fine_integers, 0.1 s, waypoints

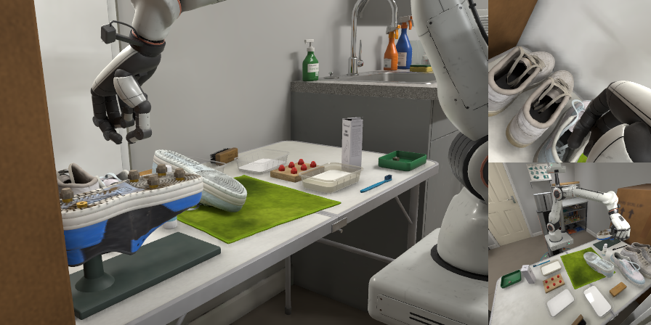R 631 331 884, -7 -6 -100, 99 11 -8, 9, tips 25 45 154, 25 89 157, 9 62 105, -14 57 94, -31 55 84. Base. Camera -164 844 1072, 66 -71 -24, -73 -68 -3
63123,33143,88440,-20796,-23299,1442,946,2474,4460,15413,2469,8859,15704,922,6212,10482,-1398,5747,9372,-3061,5530,8430,0,0,0

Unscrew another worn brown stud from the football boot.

60112,38673,88577,-20334,-23821,985,955,2483,4554,15412,2463,8802,15619,909,6132,10366,-1401,5750,9390,-3031,5541,8423,0,100,0
